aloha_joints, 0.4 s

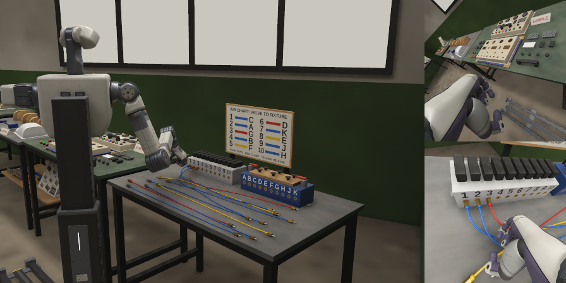R joints -11 20 20 111 6 -90 88, 399 -455 82, 29 29 -91, -5 -95 -32, 15, tips 17 26 106, 17 69 107, 6 43 74, -10 40 66, -21 39 59. L joints 89 68 -94 127 54 -69 66, 502 254 317, 0 0 -100, -100 0 0, 15, tips 17 -25 106, 17 -68 107, 6 -44 74, -10 -40 66, -21 -39 60. Torso joints 885. Base. Camera -1789 -329 728, 96 -15 -22, -15 -99 0
[1.556, 1.185, -1.634, 2.215, 0.935, -1.208, 1.159, 0.16, 0.017, -0.025, 0.106, 0.017, -0.068, 0.107, 0.006, -0.044, 0.074, -0.010, -0.040, 0.066, -0.021, -0.039, 0.060, -0.197, 0.348, 0.345, 1.943, 0.108, -1.570, 1.536, 0.16, 0.017, 0.026, 0.106, 0.017, 0.069, 0.107, 0.006, 0.043, 0.074, -0.010, 0.040, 0.066, -0.021, 0.039, 0.059, 0.885, 0.000, 0.000, 0.000]

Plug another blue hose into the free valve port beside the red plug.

[1.556, 1.185, -1.633, 2.216, 0.935, -1.209, 1.160, 0.17, 0.016, -0.025, 0.106, 0.017, -0.069, 0.107, 0.006, -0.044, 0.075, -0.010, -0.040, 0.066, -0.021, -0.039, 0.060, -0.376, 0.372, 0.135, 2.101, -0.040, -1.418, 1.394, 0.16, 0.017, 0.025, 0.106, 0.017, 0.069, 0.107, 0.006, 0.043, 0.074, -0.010, 0.040, 0.066, -0.021, 0.040, 0.059, 0.884, 0.000, 0.000, 0.000]
